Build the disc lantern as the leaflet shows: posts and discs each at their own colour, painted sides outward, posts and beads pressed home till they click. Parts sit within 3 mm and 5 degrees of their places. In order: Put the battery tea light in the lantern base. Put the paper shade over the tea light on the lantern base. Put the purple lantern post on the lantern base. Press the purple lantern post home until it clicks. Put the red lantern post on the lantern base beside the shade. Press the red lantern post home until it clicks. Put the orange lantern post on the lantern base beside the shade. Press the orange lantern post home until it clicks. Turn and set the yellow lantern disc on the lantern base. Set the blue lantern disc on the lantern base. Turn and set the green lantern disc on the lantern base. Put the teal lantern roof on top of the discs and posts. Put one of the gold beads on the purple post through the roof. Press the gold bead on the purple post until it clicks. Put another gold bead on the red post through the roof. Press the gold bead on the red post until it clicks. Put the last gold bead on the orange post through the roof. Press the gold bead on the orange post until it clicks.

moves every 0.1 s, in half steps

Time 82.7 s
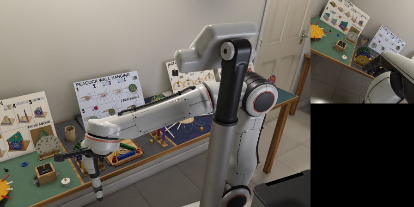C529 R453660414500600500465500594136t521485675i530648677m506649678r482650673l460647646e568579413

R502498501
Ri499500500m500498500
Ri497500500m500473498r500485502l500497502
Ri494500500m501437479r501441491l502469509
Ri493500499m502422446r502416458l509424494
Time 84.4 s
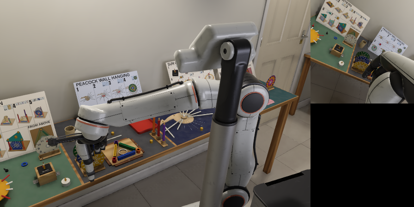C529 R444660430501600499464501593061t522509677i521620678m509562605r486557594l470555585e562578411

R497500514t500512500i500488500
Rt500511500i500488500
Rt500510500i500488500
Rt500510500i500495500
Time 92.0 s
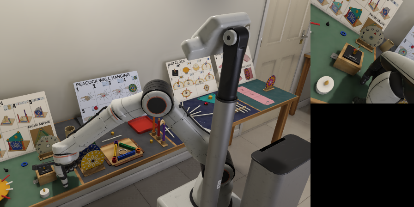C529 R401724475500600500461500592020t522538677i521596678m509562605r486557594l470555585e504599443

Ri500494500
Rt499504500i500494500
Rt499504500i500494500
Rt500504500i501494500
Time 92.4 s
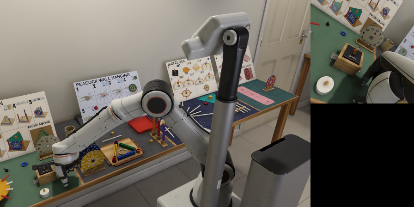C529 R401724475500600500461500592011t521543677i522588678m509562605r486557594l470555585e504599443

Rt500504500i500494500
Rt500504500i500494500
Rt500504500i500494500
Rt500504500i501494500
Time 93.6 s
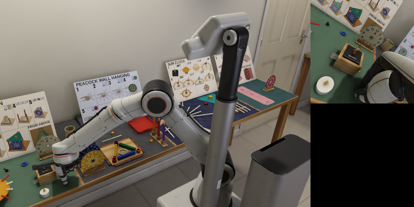C529 R401724475500600500461500592000t522556677i523575679m509562605r486557594l470555585e504599443

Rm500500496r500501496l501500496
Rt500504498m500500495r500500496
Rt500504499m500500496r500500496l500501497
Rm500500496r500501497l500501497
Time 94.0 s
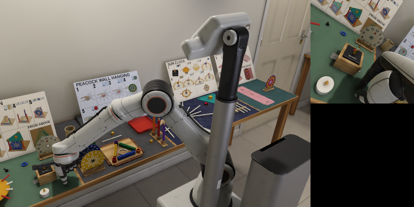C529 R401724475500600500461500592000t522556676i524573678m509562600r486557589l470556581e504599443

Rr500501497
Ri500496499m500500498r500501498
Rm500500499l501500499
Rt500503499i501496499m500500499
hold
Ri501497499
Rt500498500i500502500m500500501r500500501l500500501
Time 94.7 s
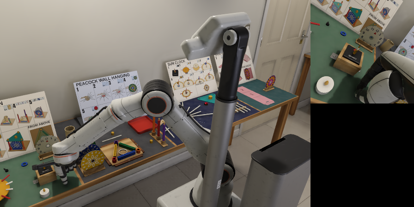C529 R401724475500600500461500592000t521556676i524574678m509562597r486558587l470557578e504599443

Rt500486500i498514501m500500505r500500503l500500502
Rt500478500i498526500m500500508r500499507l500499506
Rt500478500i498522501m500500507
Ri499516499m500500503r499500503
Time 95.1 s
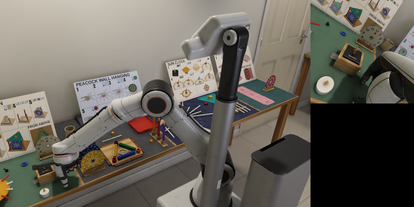C529 R401724475500600500461500592024t521534677i522597679m509562605r486557593l470556584e504599443

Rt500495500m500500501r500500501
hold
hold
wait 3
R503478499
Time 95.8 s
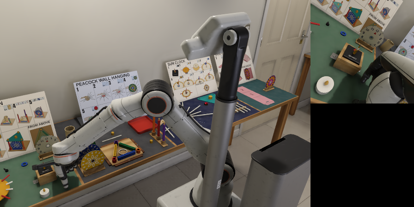C529 R401724475500600500461500592029t521531677i522602678m509562605r486557594l470556584e504599443

R504456501
R506438502
R505436503
R503456502
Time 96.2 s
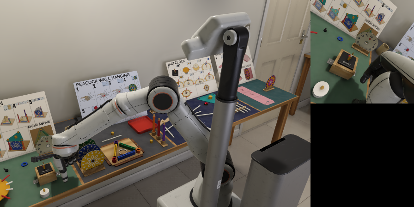C529 R402713475500600500461500592029t521531677i522602678m509562605r486557594l470556584e509595443

R504484501
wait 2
R502498501
hold
R502496501500498500500
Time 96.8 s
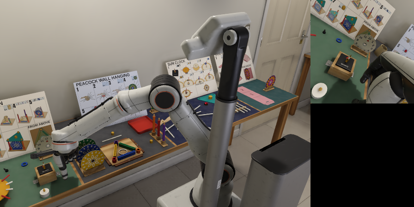C529 R402711475500600500461500592029t521531677i522602678m509562605r486557594l470556584e510595443

R503480499500486500500
R503462499500474500500
R501454498500466500500
R499456497500464500500
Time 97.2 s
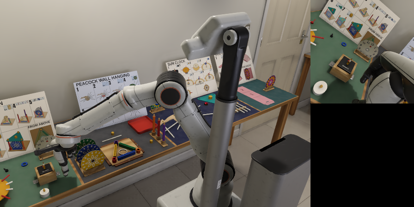C529 R402705475501600500445500584029t521531677i522602678m509562605r486557594l470556584e515591444

R498458496499464502500
R496460495499464502500
R495464494499464502500
R493470493499464502500
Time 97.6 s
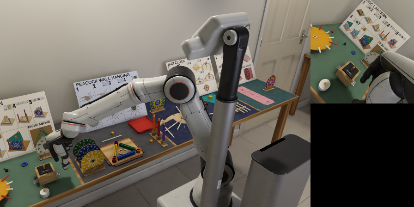C529 R400696474500600500424500566029t521531677i522602678m509562605r486557594l470556584e522588445

R491474489500464500500
R487478487500464500500
R482486483497464501500
R479492481497462501500
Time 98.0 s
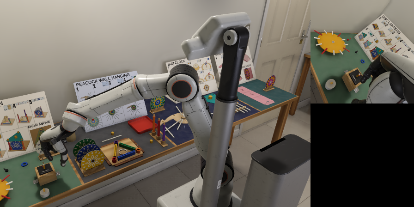C529 R397692471501600501409500542029t521531677i522602678m509562605r486557594l470556584e523587447

R474498478499462502500
R472506474499464502500
R470512473497464501500
R470516473497464501500
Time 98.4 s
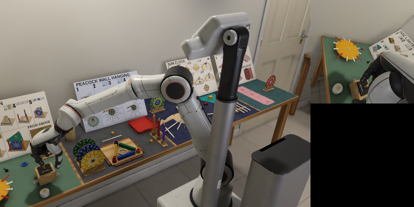C529 R391693465501600501401501515029t521531677i522602678m509562605r486557594l470556584e518590449

R472518474496464502500
R476522474496464502500
R480528479497464501500
R484532484497464501500
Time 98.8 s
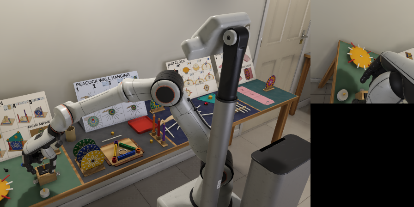C529 R385698460501600501401501487029t521531677i522602678m509562605r486557594l470556584e511594451

R492538490496464502500
R499544494496466502500
R501546498497474501500
R503542499497484501500
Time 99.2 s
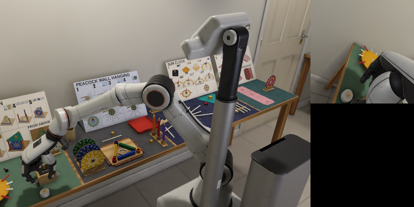C529 R383707459500600501407501463029t521531677i522602678m509562605r486557594l470556584e504600454

R503524499
hold
hold
R504498498500500500500
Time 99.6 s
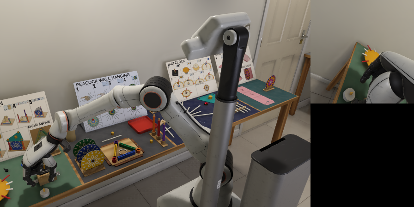C529 R383711459500600500408500460029t521531677i522602678m509562605r486557594l470556584e503602455

hold
R502502497
R502516494
R504532491
R502540489
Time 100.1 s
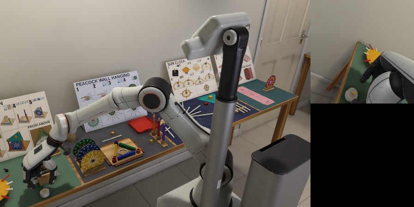C529 R384715458501600500408500460029t521531677i522602678m509562605r486557594l470556584e502603455

R501538491502500501500
R503532495
R504526498
R503524499
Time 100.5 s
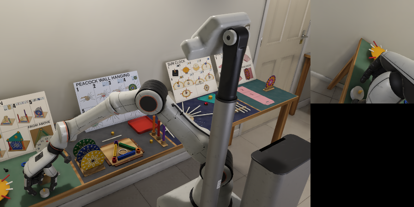C529 R384722457500600500408500460029t521531677i522602678m509562605r486557594l470556584e499605455

R503522499
R502510501
R504504501
Ri499501500
hold
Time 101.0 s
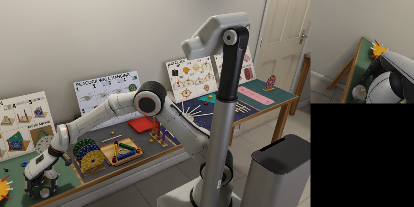C529 R383725457500600500408500460029t521532676i522601678m509562605r486557594l470556584e498606455

hold
R504498501
R504492501t500503500i500499500
Rt500507499i500495499m500500496r499501497l501500497
Rt501508499i501493499m500499495r500500496l501501496
Rt500498500i500501500m500500501r500500501l500500501
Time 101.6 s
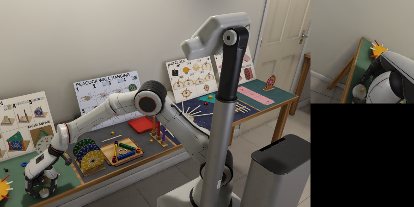C529 R384724457500600500408500461021t522537676i522597677m509562602r486557591l470556582e498606455

hold
Rt499499501i499501501
hold
Rt500504500i500496500
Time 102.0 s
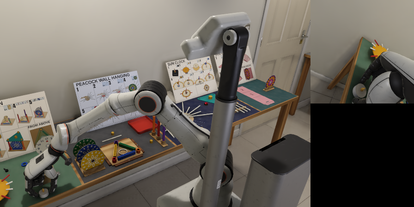C529 R384724457500600500408500460024t521536677i521599678m509562605r486557594l469556585e498606455

Rt500505500i500495500
Rt500505500i500495500
Ri500495500
Rt500500499i500499500
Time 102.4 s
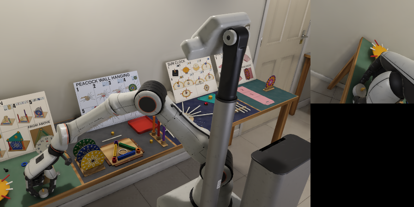C529 R384724457500600500408500460018t521540677i522595678m509562605r486557594l469556585e498606455

Rt500504499i500495499m500500499r500500498l501500499
Rt501508498i501491498m500499495r500500496l501500496
Rt501510498i501490497r500500496
Rm500500495r500500496l501501496
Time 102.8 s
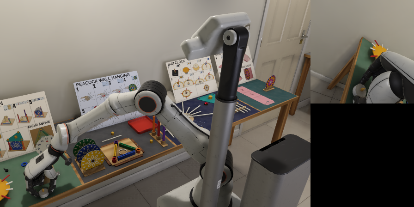C529 R384724457500600500408500460016t521540676i522594678m509561601r486557590l470556582e498606455

Rt501511498i501490498m500500495r500500496l501501496
Rr500500496
Rm500500496r499501496l500501497
Rm500500496r499501496l500501497
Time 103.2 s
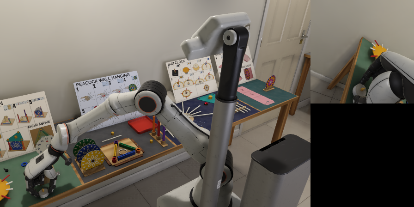C529 R384724457500600500408500460016t521541676i522594678m509561596r486557586l470557577e498606455

R503492499
R503470499m500500496r500501496l500501497
R507446500
R534436506500498500500m500501497l500501497
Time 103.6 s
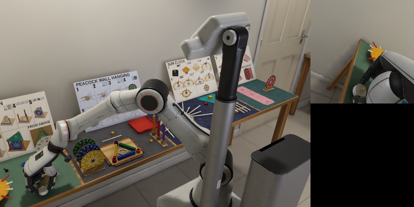C529 R384718457500600500408500461016t522541676i521594678m509561591r486558581l469558574e501603455

R569440513500496500500m500502498r500502498
R590452518
R599464519
R604474522499498497500
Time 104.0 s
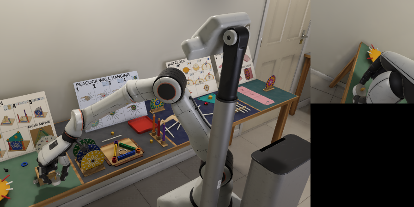C529 R401708460498600501409499459017t522541676i521594678m509563589r486560580l469559572e516591454

R605474523499496497500
R604474525
R602474531501496496500
R598474540
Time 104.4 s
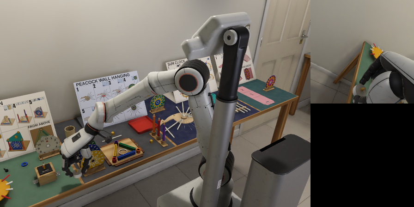C529 R423702466498600501410498457017t522541676i521594678m510563589r486560580l469559572e534583452

R593472549499496494500
R586472559
R579472568501496496500
R570472579
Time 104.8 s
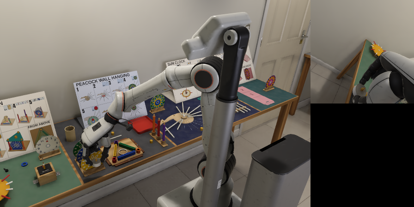C529 R441696479498600501411498455017t522541676i521594678m510563589r486560580l469559572e546580450

R560472587499496494500
R551474593
R544476595501498496500
R539476599
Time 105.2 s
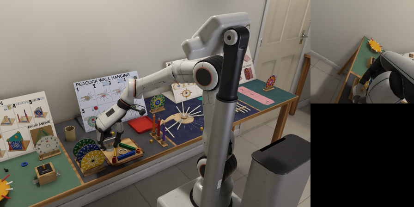C529 R452690498498600500412499453017t522541676i521594678m510563589r486560580l469559572e547580454

R536476600501496496500t500509497r499501499
R535486601
R534504599501498498500
R528540580501498498500
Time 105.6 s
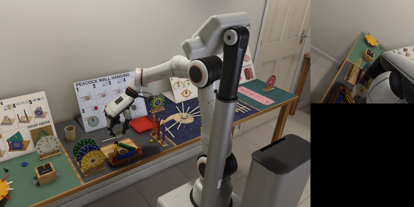C529 R460687519499600500412499452017t521541676i521594678m510563589r486561579l469559572e544583464

R521572555501496498500
R510594528
R503596509503498499500
R503580499503498499500
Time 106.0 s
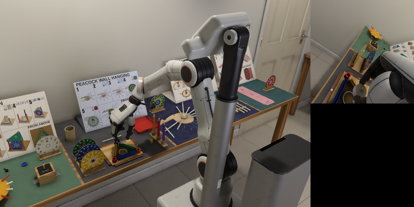C529 R462705527500600500414500450017t521541676i521594678m510563589r485561579l469559572e538588475

R503556499
R501528498
hold
hold
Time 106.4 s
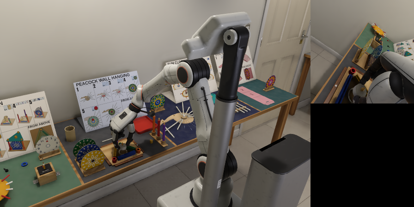C529 R462713527500600500414500449017t521541676i521594678m510563589r485561579l469559572e536590478

R503498499
R502500501
R503510502501500503500
R503522502499500504500
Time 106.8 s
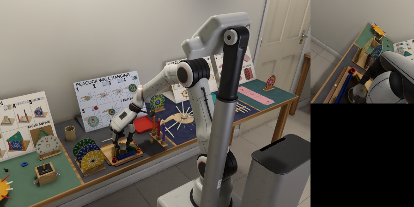C529 R462714527499600501414500449017t521541676i521594678m510563589r485561579l469559572e536590478

R505526503
R503522502498500503500
R502518501
R503514499
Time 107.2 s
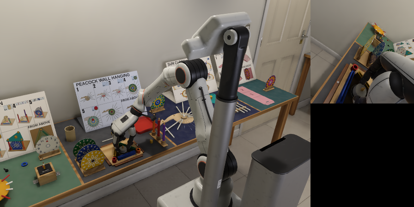C529 R462720528497600499414497449017t521541676i521594678m510563589r485561579l469559572e535593481

R503512499502500501500
R503510499
R501506498
R500502500
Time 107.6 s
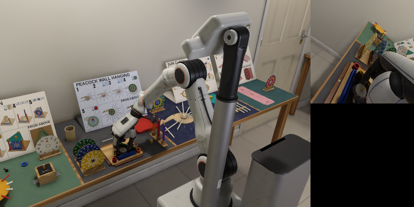C529 R462722528497600500414497449017t521541676i521594678m510563589r485561579l469559572e534593482

hold
hold
R503500499t499507499i501492498
Rt500502500i501497500
R500498500t500499500i500501500
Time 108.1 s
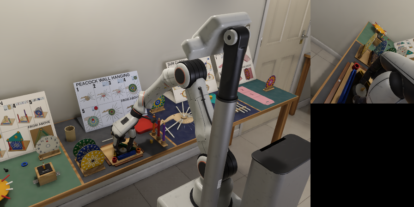C529 R462722528496600500414497449017t521541676i522594678m509563589r485561579l469559572e534593482

R500496500t500498500i500501500
R503492499t500498500i500502500
R504484498t500498500
R502472497i500502500
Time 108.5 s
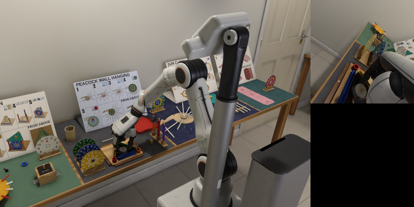C529 R462720528496600500414497449020t522539676i522596678m509563589r485561579l469559572e535593481

R502464497t500498500
R502476497t500499500m500499504r500499502l500499502
R503490499m500499508r501495505l501497507
Rt500499501m500499508r501497509l500498505
